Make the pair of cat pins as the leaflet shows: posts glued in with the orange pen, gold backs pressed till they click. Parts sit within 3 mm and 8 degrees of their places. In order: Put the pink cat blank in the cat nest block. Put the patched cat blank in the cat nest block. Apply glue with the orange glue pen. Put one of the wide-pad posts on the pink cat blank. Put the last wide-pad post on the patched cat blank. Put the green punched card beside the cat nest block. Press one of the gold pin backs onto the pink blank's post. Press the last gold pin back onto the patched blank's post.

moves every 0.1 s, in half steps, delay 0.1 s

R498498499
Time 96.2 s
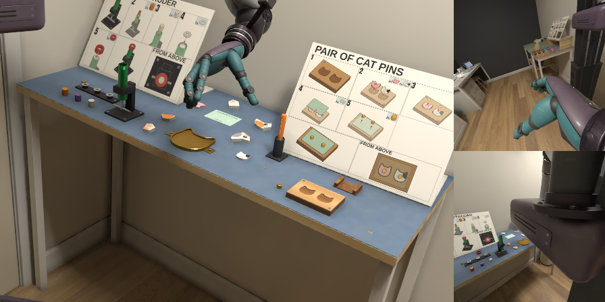C527 R511595490526560424409489461096t515488623i521606624m504606625r487607622l472604602e472499534

B501496500
B505486500
R499500497 B510473500
B515460500
B518449500
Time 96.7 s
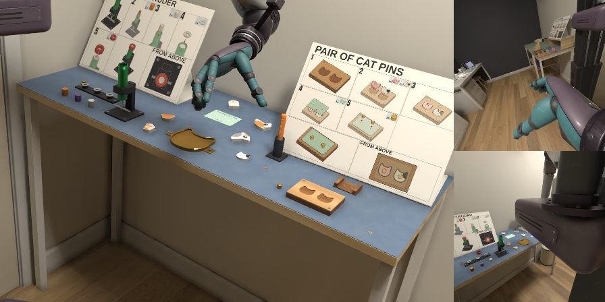C527 R517595487526560424409489461096t515488623i521606624m504606625r487607622l472604602e477499531

B521443500
B521441500
B521442500
B519447500
B516456500
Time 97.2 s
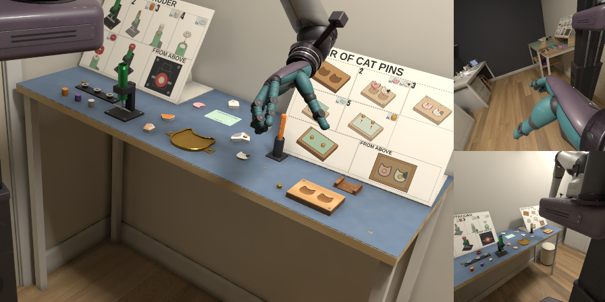C527 R545595470526560424409489461096t515488623i521606624m504606625r487607622l472604602e504499515

B511467500
B507481500
hold
hold
hold
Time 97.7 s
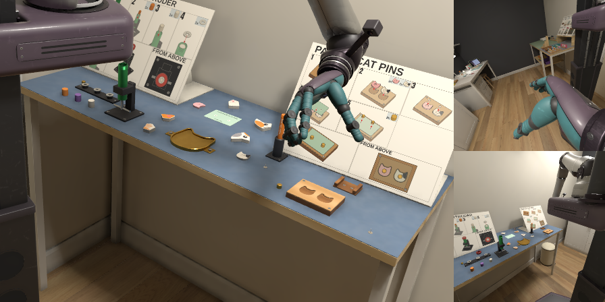C527 R556595463526560424409489461096t515488623i521606624m504606625r487607622l472604602e517498507

hold
hold
hold
hold
hold
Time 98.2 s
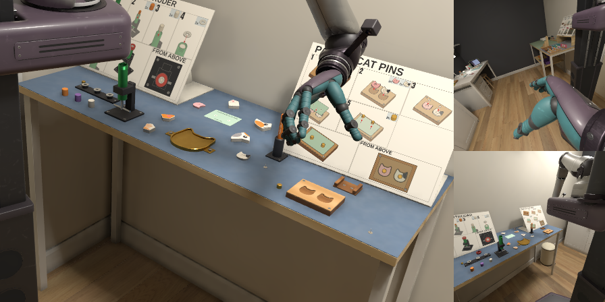C527 R556595463526560424409489461096t515488623i521606624m504606625r487607622l472604602e517499507

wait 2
R498498499
Re496504500
hold
Re491508499
Re489508498
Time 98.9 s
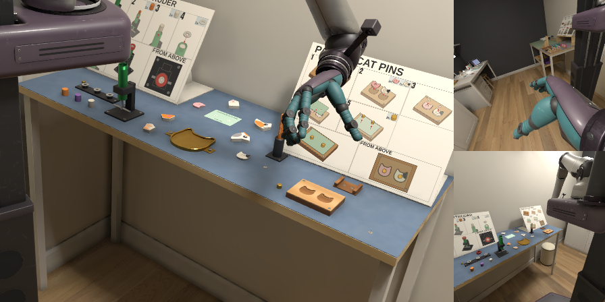C527 R556595463526560424409489461096t515488623i521606624m504606625r487607622l472604602e517499507

Re488510497
R498496499e486510496
Re483512497
Re482516496
Re480518497
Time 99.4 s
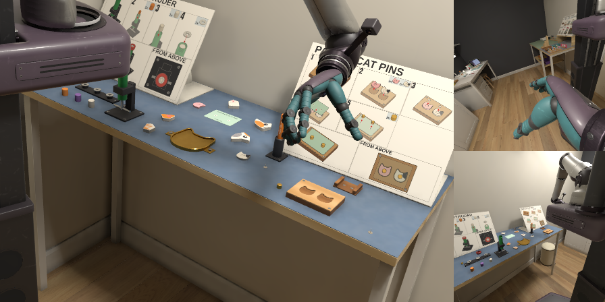C527 R556595463526560424409489461096t515488623i521606624m504606625r487607622l472604602e514501506

Re479518496
Re479520496
Re479522496
Re477522495
Re477524495
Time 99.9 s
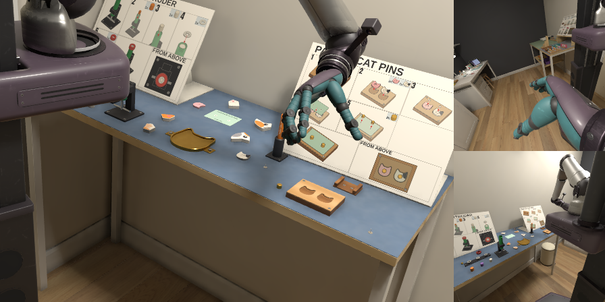C527 R556595463526560424409489461096t515488623i521606624m504606625r487607622l472604602e510504506

Re477526495
Re477526495
Re477526495
Re477528495
Re476530497
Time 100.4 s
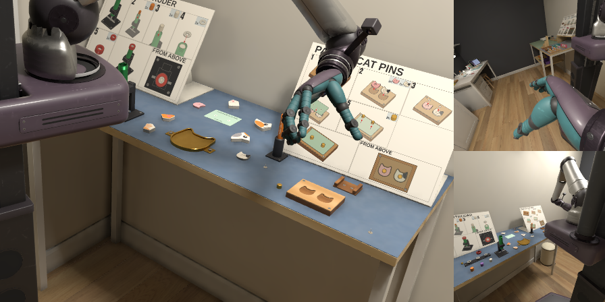C527 R556595463526560424409489461096t515488623i521606624m504606625r487607622l472604602e505509505

R496500500e477530495
Re480526497
Re483524497
R498500499e488520497
Re491518499
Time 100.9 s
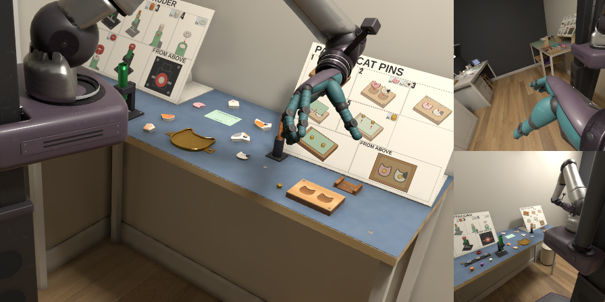C527 R555595464526560424409489461096t515488623i521606624m504606625r487607622l472604602e501514504

hold
Re496510500
hold
hold
hold
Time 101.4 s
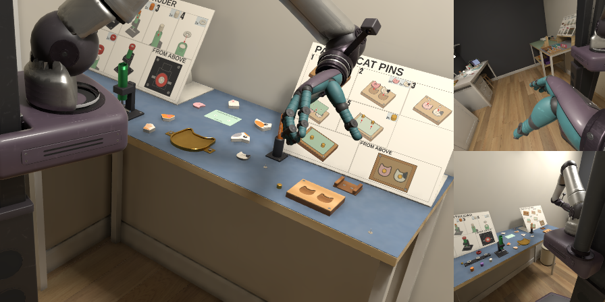C527 R556595464526560424409489461096t515488623i521606624m504606625r487607622l472604602e499516503

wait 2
Ri499500500m500493500r500499500
Ri497500500m500467494r500480501l501492504
Ri495500500m501445473r501448487l503463506
Ri495500500m502449457r502437457l507439486
Rm502472461r502458447l506447460
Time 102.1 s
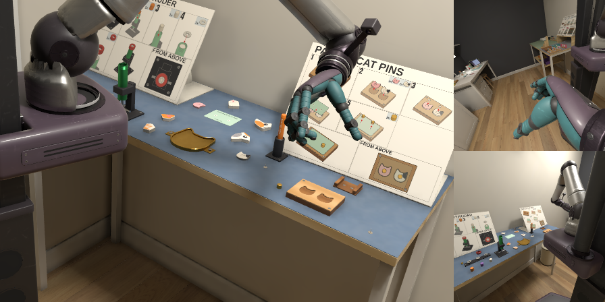C527 R556595464526560424409489461080t515488623i517605624m504560609r488567616l474579609e499516503

Rr502486461l505473456
Rm500497492r501499487l501496474
Rm500500494r500500498l500500491
Rr500500498
R499500502501500498500t500506502i500488502r500501497l500500496
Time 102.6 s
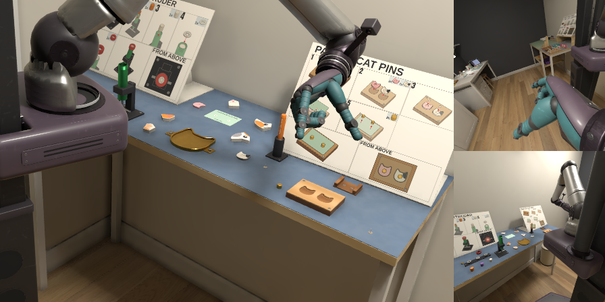C527 R556595464526560424409489461072t515488623i515605624m506543576r490540569l479538563e499516503

R502498508500500493500t500512501i500483498
R506496520501502484500t500511501i500485496
R511494535502502471500t500511499i500487486
R516492550503504462500t500509495i501488485
R520492559503504453500t500511488i501489488
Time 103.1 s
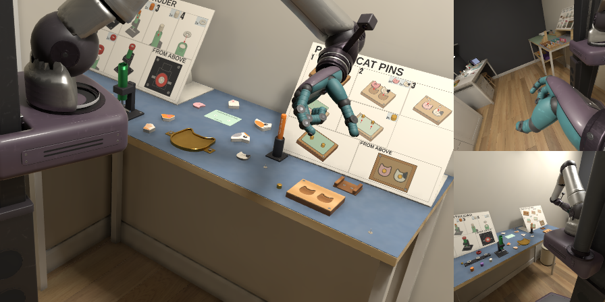C527 R557595467531557424408498461046t515502624i515582616m506544574r490540567l479539560e498516504

R522492563506504449500t501511483i501497495
R521492565504504448500t500510487i500497499
R520492566507504448500t499504499i500496500r500500499
R518494570507506448500t500509502i502487496m500500498r500500497l500501498
R517494572511506448500t500503498i500499500m501500500r500499500l500501500
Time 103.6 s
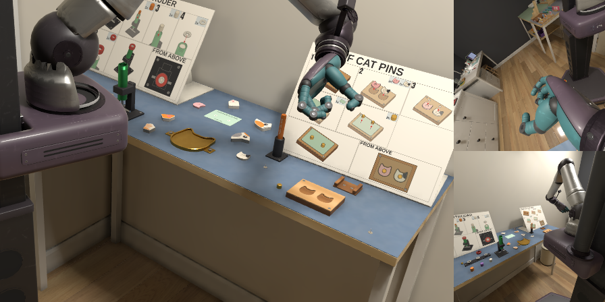C527 R562593480546546424412530464027t516517610i517572607m506544574r490540566l479539560e495514509

R516496573513508449500t501500496m500500501r500500501
R513498574514508450500l500500501
R509500576514510450500t500500498i500501500
R508500578516510451500t500502499i500501500
R505502579520512453500
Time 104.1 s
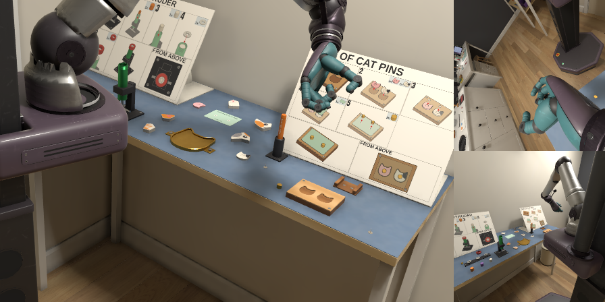C527 R566592495556534424426562473024t516519606i517572607m506544575r490540566l478539560e492513513

R503504579521512454500
R500506580523512455500
R498508583526514455500
R494510586527516456500
R493512587528516459500
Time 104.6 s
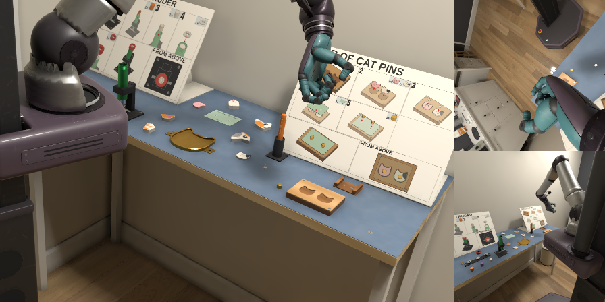C527 R567593511559527424447584490023t516521606i517573607m506544575r490540566l478539560e488512518

R490514588531516461500
R487516589533516462500
R485520589534518464500
R482522590535520466500
R481524592536520468500
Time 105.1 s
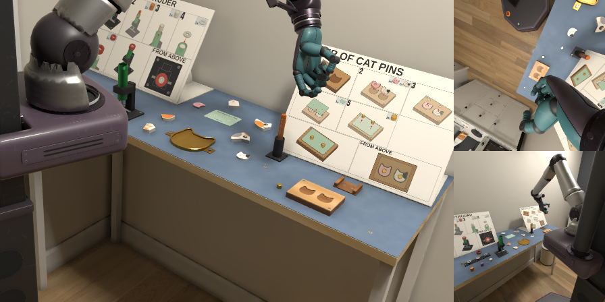C527 R565596529557528422472595514023t516521606i517573607m506544575r490540566l478539560e484511523

R477526594538520469500
R474528595540520470500
R472530595540522473500
R469532596543522477500
R465534598544522478500
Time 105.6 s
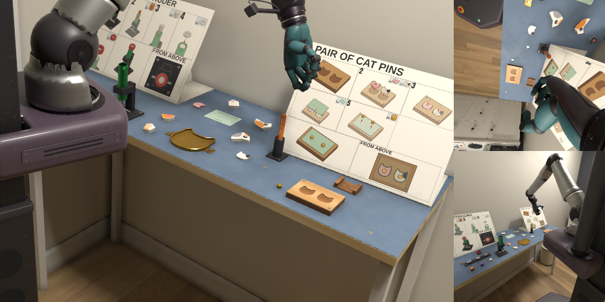C527 R560602548552536423495591540023t516521606i517573607m506544575r490540566l478539560e481512528

R463534597545522481500
R459536597544524482500
R455538599544524485500
R452538600545524488500
R449538600547524489500
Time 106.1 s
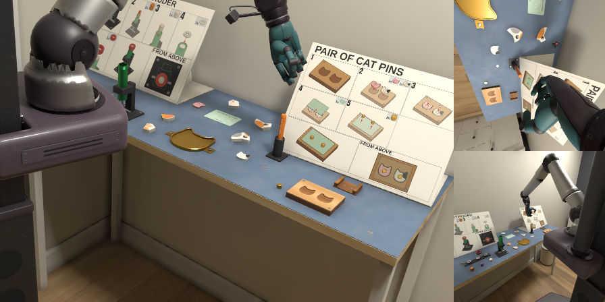C527 R552610568545553428515575564023t516521606i517573607m506544575r490540566l478539560e477513533

R448538599549524493500
R445540600548524495500
R442540598549524497500
R439542599547524501500
R434540598547524503500
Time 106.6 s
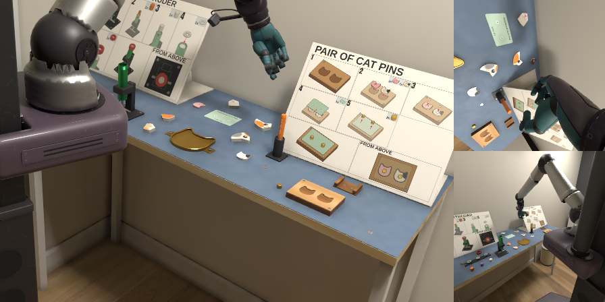C527 R542619589537572441530551581023t516521606i517573607m506544575r490540566l478539560e472515539

R433540597548524506500
R429538595550526507500
R428538594548526511500
R423536594546524512500
R420536591545524514500
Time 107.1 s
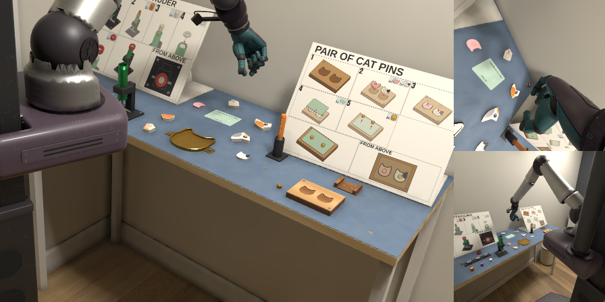C527 R528628609525589462543525586023t516521606i517573607m506544575r490540566l478539560e467518546

R418534590546524517500
R415534588545524518500
R416536587544522520500
R418546583542522519500
R425558576541520518500
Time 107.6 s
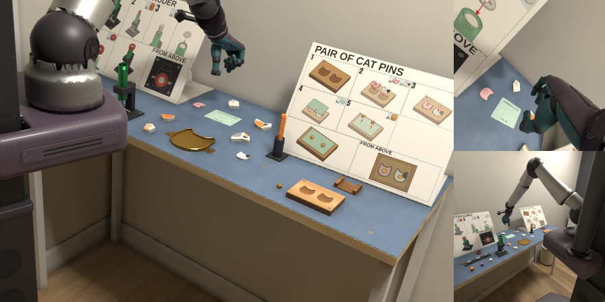C527 R511636628510599487555505583023t516521606i517573607m506544575r490540566l478539560e459522553

R441576557531516515500
R458586537521512511500
R476580520
R488564509
R494540501
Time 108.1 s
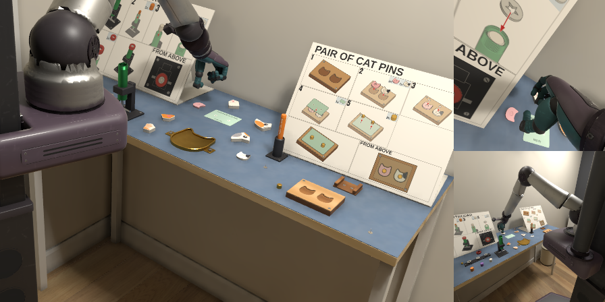C527 R501651639501600504563497578023t516521606i517573607m506544575r490540566l478539560e452534563

hold
R499506497502500501500
hold
hold
hold
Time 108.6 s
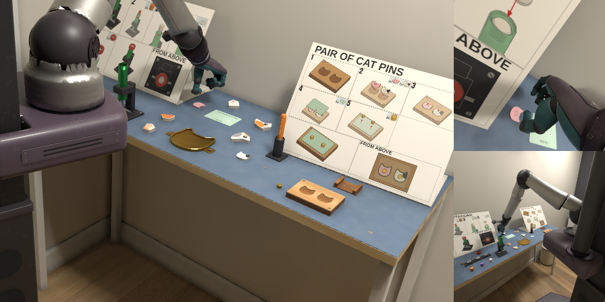C527 R500654639500600505563496577023t516521606i517573607m506544575r490540566l478539560e452538565

hold
hold
R500496496
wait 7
R487500487499502497500
R475506480498502496500
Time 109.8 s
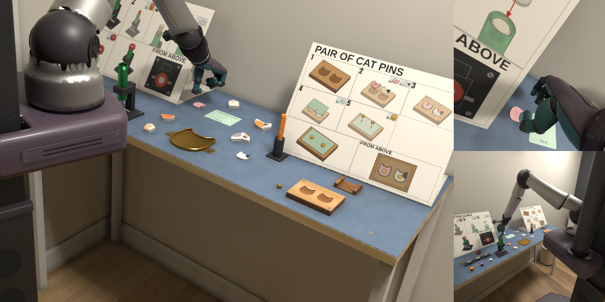C527 R501654639500600505563496577023t516521606i517573607m506544575r490540566l478539560e452537565

R472518480496502495500
R479530485
R489542491
R496546495
R498542496
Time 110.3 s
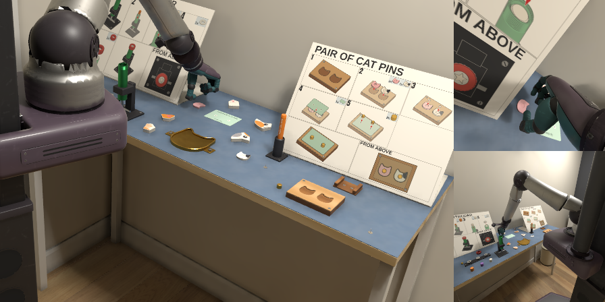C527 R497659636502600503564497577023t516521606i517573607m506544575r490540566l478539560e445540567

R499536497
R499524497
hold
R499504497
Rt501505500i501495500
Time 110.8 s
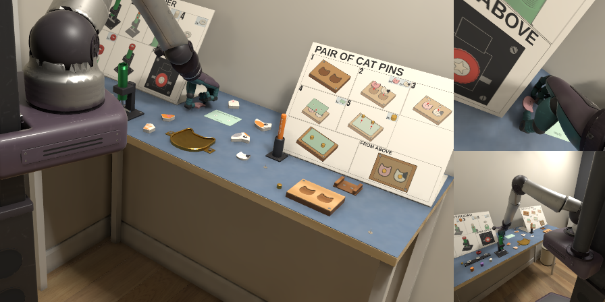C527 R497665636502600503564496577023t516521606i517573607m506544575r490540566l478539560e444545570

hold
Ri500495500
Ri500495500
Rt500497500i500499500
Rt499500499i500498499m500500498r500500499l501500499
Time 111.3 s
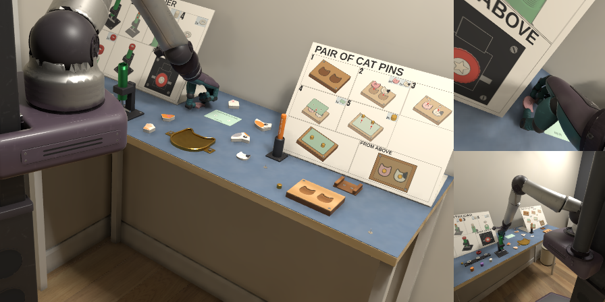C527 R497665636503600503564496577017t517525606i517568608m506544575r490540566l478539560e444546570

Rt500502499i501498499m500500497r500500497l501500497
Rt500504499i501496499m500500497
Rm500500497r500500497
Rt500504499i500494498m500500497r500500497l500500498
Rm500500497r500500497l500500498
